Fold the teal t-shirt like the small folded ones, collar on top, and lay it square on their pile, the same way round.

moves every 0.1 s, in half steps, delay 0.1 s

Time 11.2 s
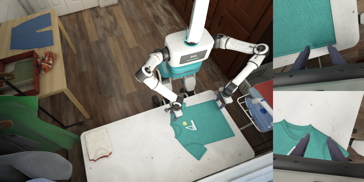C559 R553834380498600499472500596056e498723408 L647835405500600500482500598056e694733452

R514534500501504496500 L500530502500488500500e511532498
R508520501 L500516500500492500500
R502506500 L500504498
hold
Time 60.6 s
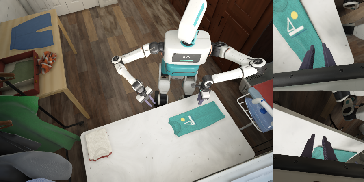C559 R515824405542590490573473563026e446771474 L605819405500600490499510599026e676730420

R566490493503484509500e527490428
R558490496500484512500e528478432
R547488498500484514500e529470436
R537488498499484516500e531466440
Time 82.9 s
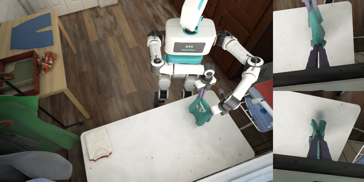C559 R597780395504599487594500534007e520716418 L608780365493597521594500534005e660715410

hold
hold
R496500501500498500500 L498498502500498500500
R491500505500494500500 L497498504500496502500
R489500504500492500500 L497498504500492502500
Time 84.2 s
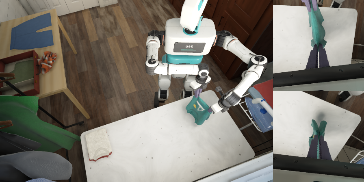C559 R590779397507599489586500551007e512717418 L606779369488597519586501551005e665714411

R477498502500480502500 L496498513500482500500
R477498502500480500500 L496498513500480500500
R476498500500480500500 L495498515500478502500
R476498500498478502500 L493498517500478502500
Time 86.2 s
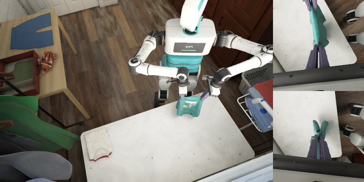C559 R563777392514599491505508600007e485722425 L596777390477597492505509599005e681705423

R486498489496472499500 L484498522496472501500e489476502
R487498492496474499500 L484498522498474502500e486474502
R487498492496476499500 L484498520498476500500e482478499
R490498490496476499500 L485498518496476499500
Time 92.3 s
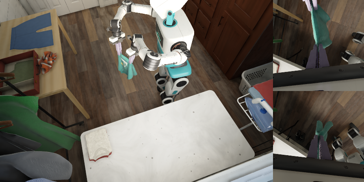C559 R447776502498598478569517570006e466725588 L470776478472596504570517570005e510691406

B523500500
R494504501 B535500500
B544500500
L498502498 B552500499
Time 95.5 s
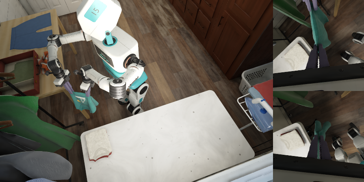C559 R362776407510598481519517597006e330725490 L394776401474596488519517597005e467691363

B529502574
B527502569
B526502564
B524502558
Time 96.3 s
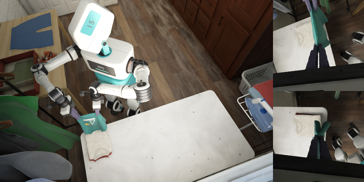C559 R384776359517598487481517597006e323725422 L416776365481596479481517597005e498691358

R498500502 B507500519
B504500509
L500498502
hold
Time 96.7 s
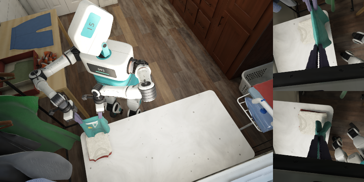C559 R389776352518598487475517595006e324725412 L421776360482596478475517595005e503691359

hold
hold
hold
hold
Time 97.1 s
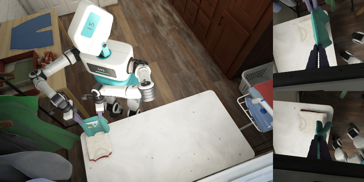C559 R389776352518598487475517595006e324725412 L420776361482596478475517595005e503691359

hold
hold
hold
hold
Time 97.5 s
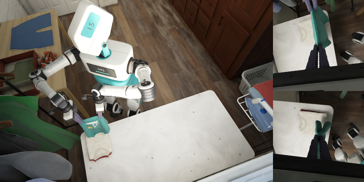C559 R389776352518598487475517595006e324725412 L420776361482596478475517595005e503691359

hold
hold
hold
hold
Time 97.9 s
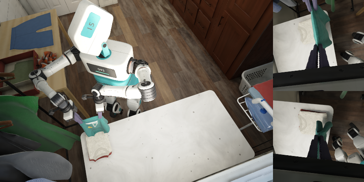C559 R389776352518598487475517595006e324725412 L420776361482596478475517595005e503691359

hold
hold
hold
R501500494 L501500494
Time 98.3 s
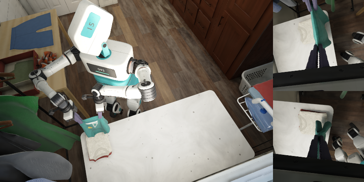C559 R389776352518598487475517595006e324725412 L420776361482596478475517595005e503691359

R502500488498498500500 L500500488498498500500
R503500484496498499500 L501500484
R503500480 L503500482496498497500
R504500476496498499500 L504500478
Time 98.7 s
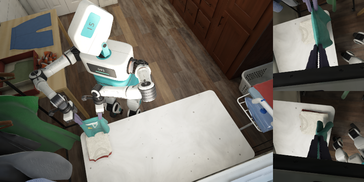C559 R389776350518597486474518595006e325725411 L420776358483596477474518595005e503691358

R502500474496498499500 L504500476496498499500
R503500472494500497500 L505500472496498499500
R505500468494500497500 L503500470494498499500
R506500467494498499500 L504500468494498499500
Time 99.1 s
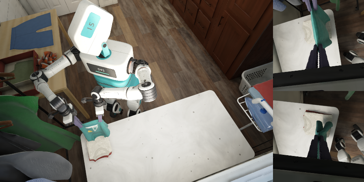C559 R390776344519597483474521594006e327725409 L421776353484595474473521594005e503692358

R506500465494498499500 L506500467494498499500
R505502462494498499500 L507502463494498499500
R505502460494498499500 L505502460492498499500
R505500458492498499500 L505500460492498499500
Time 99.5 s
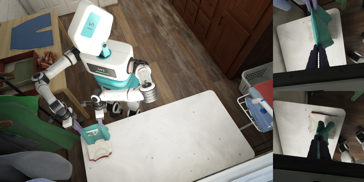C559 R391776336521596480472525593006e330726407 L423776346485594470472525593005e504693358

R508500457492498497500 L507500461492498499500
R508500455492498497500 L507500459492498499500e502500500
R508502453492498499500 L508502457492498497500e500498500
R508502453492498499500 L508500457492498497500e498500500
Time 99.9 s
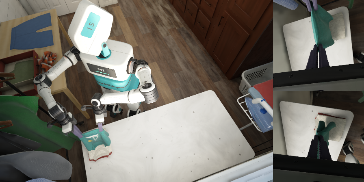C559 R393777327523594476471530591006e334727403 L424777336487593465472531591005e505694357

R508502455492498499500 L508502455492496499500e500504498
R510500453490498498500 L508502455492496499500e500504498
R509502451490498496500 L508502455492498499500
R509504451492498497500 L508504453490498496500
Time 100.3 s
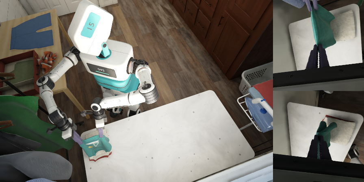C559 R395777316524593471470536589006e340727399 L426777327490591460470536588005e505694357

R509506451492498499500 L508506453490498496500
R510506453490498498500 L508506455492498499500
R510506457490498496500 L507506459492498499500
R509508459492500497500 L509506461492498499500
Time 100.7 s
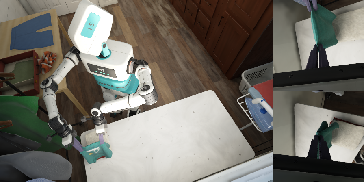C559 R397778306527590466469541586006e347729396 L428778316492589454470542586005e504696356

R509508461494500499500 L508508465492498499500
R510508467494500499500 L509510469494498499500
R509508471494500499500 L509510471
R506512475494500499500 L506512477496500497500
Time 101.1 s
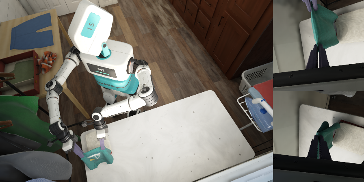C559 R399780297529588462470546584006e354730393 L430780308494586450470546583005e504698355

R508516479 L506516479494500497500
R507520483496500499500 L505520483
R505522485 L507520485498500500500
R504520487498500500500 L506518487498500500500e498504498
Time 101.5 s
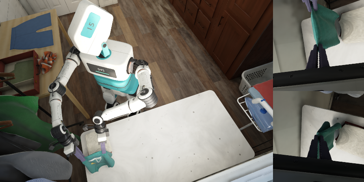C559 R401784293529587460470548582006e359732391 L431784304495585448470549582005e503700354

R504518489498500500500 L504518489498500500500
R504516490 L502516490
R501514492498500500500 L503514494498500500500
hold
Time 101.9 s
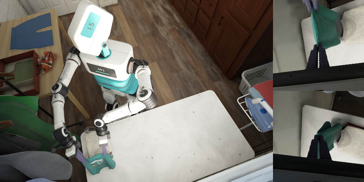C559 R402788290530586459470549582006e363734390 L432788301496585447470550582005e503702353

L500502500
hold
hold
hold
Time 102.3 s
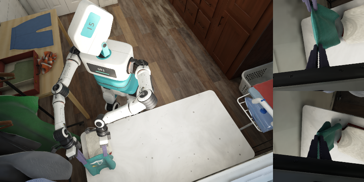C559 R402789290530586458470550581006e363734390 L432789301495584446471550581005e503703353

L500498500
hold
hold
hold
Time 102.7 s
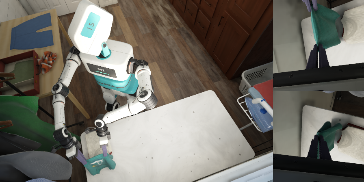C559 R402789289530586458470550581006e363734390 L432789301495584446471550581005e503703353

hold
hold
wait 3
R500504502500500498500 L500504502
R497508506 L499508504
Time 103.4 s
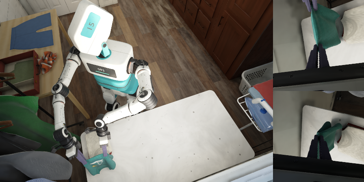C559 R402789289530586458470550581006e363734390 L432789301495584446471550581005e503703353

R497512508 L497512508
R496514510 L496514510
R496516511 L496514511
R494516513 L496514513
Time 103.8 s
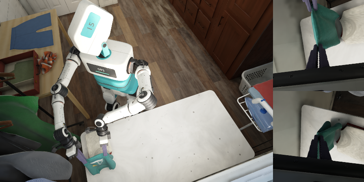C559 R401791291531586458470550581006e360736391 L432791302495584446471550581005e502703353

R493514515 L493514517
R493512519 L493514519
R494512523 L492512523
R491512527 L492510525
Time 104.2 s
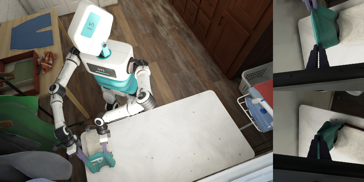C559 R400794294530586458470550581006e354738393 L430794306495584446471550581005e500705352

R489510529 L489510529498500500500
R489510530498500500500 L489510530
R490512533 L489510530498500500500
R490512533 L489512530e478498500
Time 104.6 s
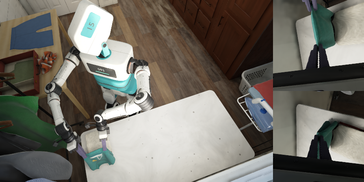C559 R398797301530585457471551581006e345740397 L428797312495584446471551581005e498705352

R489512530498500498500 L490514533
R489514530 L489514530498500500500
R488516532 L489516530
R491518531 L489516530
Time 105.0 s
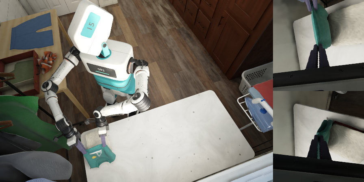C559 R395800308531584456471552580006e337742402 L426800319496583445471552580005e493705352

R489518530 L489516530
R491518531 L489518530498500500500
R491518529 L491518529
R491518527498500500500 L491518527
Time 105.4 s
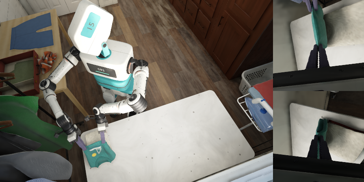C559 R393804314531584456471552580006e331744407 L423803325496583444471552580005e488707351

R492516525 L492518525
R492516523 L492516523498500498500
R492516521 L492514521
R493516519 L493516519
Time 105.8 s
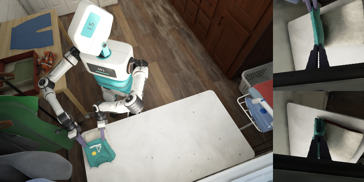C559 R391807320531584455471553580006e327746412 L421807331496582444471553580005e483710351

R493514517498500500500 L495516517
R495514515 L495514515498500500500
R495514515 L496512513e481504503
R496512511 L496510511
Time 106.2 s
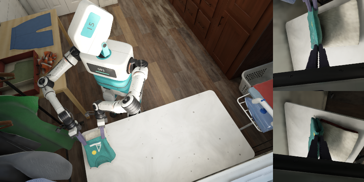C559 R389811324531584455472554579006e324748415 L420811335497582443471554579005e480713351

R496508510 L496508510
R497506508498500500500 L497508508
L499504504
R500502502
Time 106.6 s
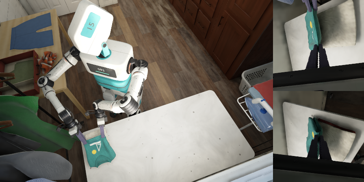C559 R389813326531583454472554579006e323749417 L419813337497582443472554579005e477714351

hold
L500500500
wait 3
R500502502 L500502502498498500500
R497504506 L497506506
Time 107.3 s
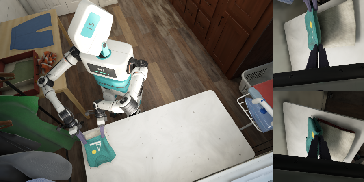C559 R388813326531583454472554579006e323749417 L419813337497582443472554579005e477714351

R497508508 L497508508498500500500
R496510510 L496510510
R494512511 L496512511498500500500
R494512513498500498500 L494512513
